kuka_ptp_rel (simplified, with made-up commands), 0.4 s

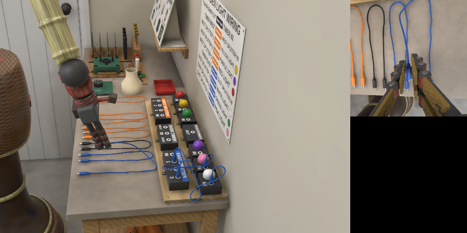R joints 57 31 25 96 35 29 104, 411 -443 95, 27 9 -96, -19 -97 -15, 10. Torso joints 293. Base. Camera 233 -1509 831, 32 80 -51, 94 -34 5

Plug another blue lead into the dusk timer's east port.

PTP_REL {A1 -2.14, A2 -9.17, A3 16.30, A4 -6.22, A5 43.87, A6 1.81, A7 -37.46}
GRIP(6.9)
